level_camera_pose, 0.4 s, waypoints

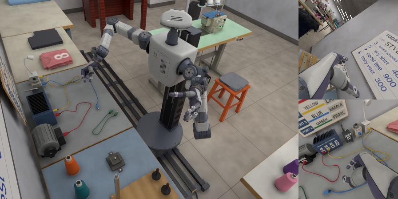R -351 927 1069, 10 64 -77, -97 24 8, 13, tips 15 27 125, 15 67 125, 6 44 74, -10 40 66, -21 39 60. L 169 584 562, -89 -13 -45, -45 -1 89, 96, tips 15 12 123, 21 -106 124, 4 -106 125, -13 -107 122, -28 -104 102. Base. Camera 1851, 6 71 70, 100 -8 0
R412732517510564423403524508013t500500500i500500500m500500500r500500500l500500500 L542646390411487455455499589096t500500500i500500500m500500500r500500500l500500500 B500500500

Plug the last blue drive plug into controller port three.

R429736495525571434405505469013m500499500 L542646391
